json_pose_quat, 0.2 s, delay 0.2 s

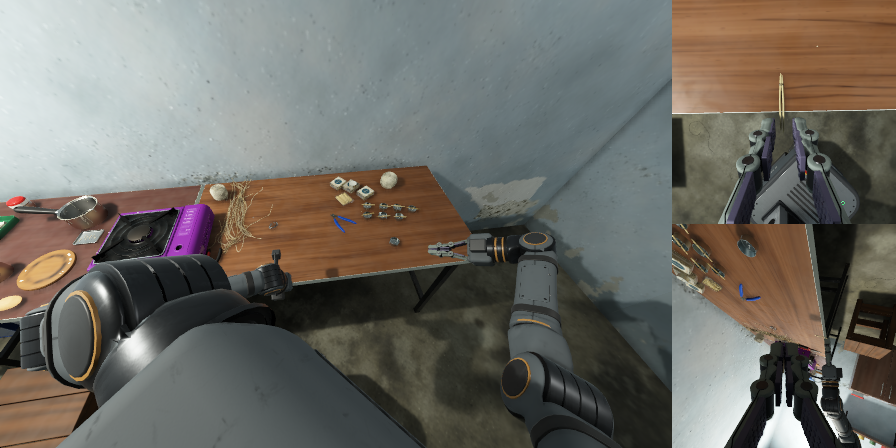R 590 35 193, -15 81 -57, -85 -40 -35, 1. L 271 390 25, 25 24 -94, 71 -71 1, 18. Camera 115 49 760, 51 39 -77, 60 -80 0
{"right": {"position": [0.590, 0.035, 0.193], "rotation": [0.367, -0.788, 0.407, 0.282], "gripper": 0.001}, "left": {"position": [0.271, 0.390, 0.025], "rotation": [0.064, -0.909, -0.378, -0.161], "gripper": 0.018}}

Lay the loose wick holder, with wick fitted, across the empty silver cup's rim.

{"right": {"position": [0.590, 0.028, 0.185], "rotation": [0.318, -0.717, 0.524, 0.333], "gripper": 0.000}, "left": {"position": [0.271, 0.391, 0.022], "rotation": [0.066, -0.909, -0.378, -0.161]}}
